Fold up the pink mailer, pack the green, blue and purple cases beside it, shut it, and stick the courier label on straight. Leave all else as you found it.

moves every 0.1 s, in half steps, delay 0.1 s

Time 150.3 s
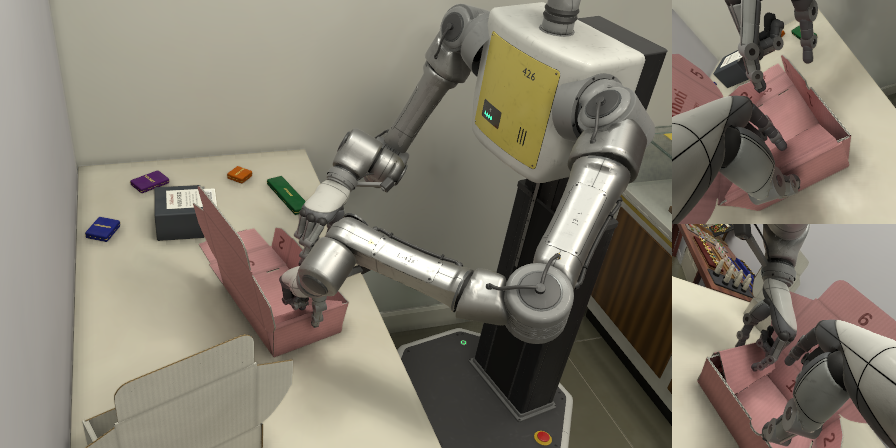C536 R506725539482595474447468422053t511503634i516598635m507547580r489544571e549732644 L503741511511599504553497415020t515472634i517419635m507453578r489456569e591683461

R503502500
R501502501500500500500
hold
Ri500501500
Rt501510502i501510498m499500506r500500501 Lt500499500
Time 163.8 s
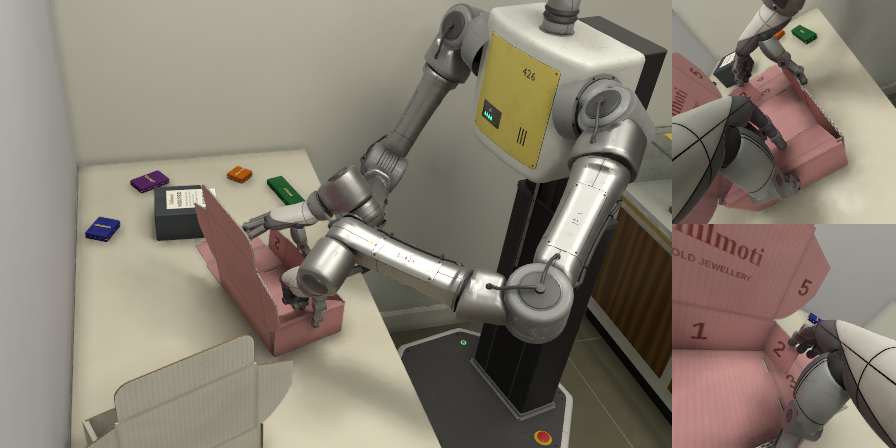C536 R483743555482598492402483514104t507477626i525628626m506627627r489626623e545729632 L503742512511599504553497415021t515473634i516418635m507453578r489456570e591683461

Rt500499500
Ri499496502
R500502503t500499500
Ri499496502m501497500
R500506503
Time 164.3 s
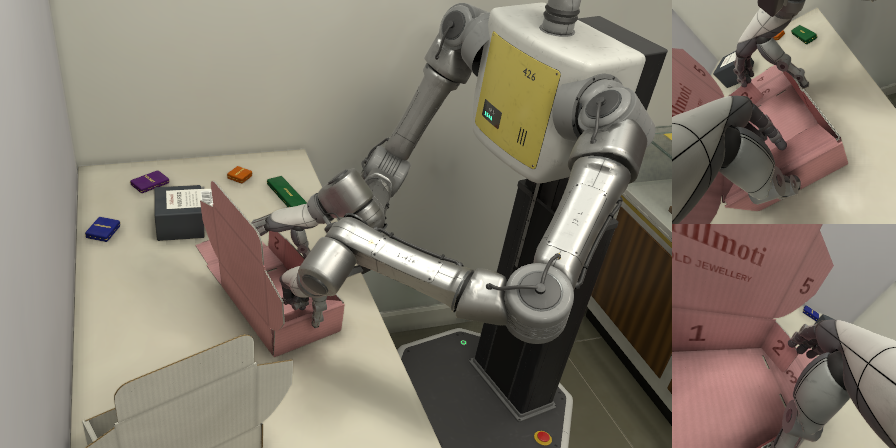C536 R484743554484598494403486522104t507476626i525626627m506626628r489626623e546729629 L503742512511599504553497415021t515473634i516418635m507453578r489456570e591683461

R499510504
R499512504
R497514503t500501500
R499510501i501501499
Ri501503498
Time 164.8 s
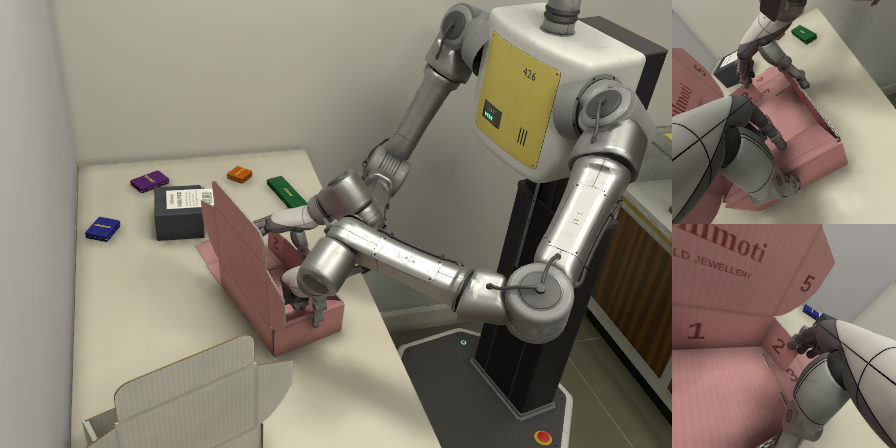C536 R483745554484599494404486522104t507476626i524623628m506625626r489626623e546729629 L503742512511599504553497415021t515473634i516418635m507453578r489456570e591683461

Ri501503499m501498502
hold
hold
Rm502497502 L500504506486500498500t500495499i500504500
Ri500502499 L499512510471498496500t502481495i502518497m500500499r500500499
